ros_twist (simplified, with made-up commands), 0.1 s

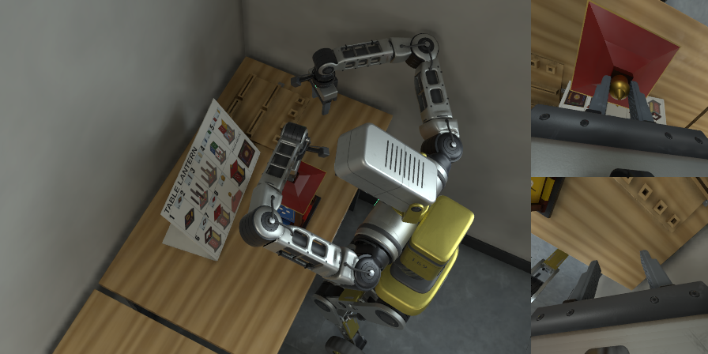R 451 -219 236, 0 0 -100, 86 -51 0, 60. L 376 45 255, -1 0 -100, -30 95 0, 27. Base. Camera -67 761 1856, 28 -36 -89, -81 -59 -1

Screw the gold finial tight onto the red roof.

right_twist: {linear: {x: 0.000, y: 0.000, z: 0.000}, angular: {x: 0.00, y: 0.00, z: 0.00}}
right_gripper: {position: 0.060}
left_twist: {linear: {x: 0.000, y: 0.000, z: 0.000}, angular: {x: 0.00, y: 0.00, z: -2.18}}
left_gripper: {position: 0.022}
cmd_vel: {linear: {x: 0.000, y: 0.000}, angular: {z: 0.00}}
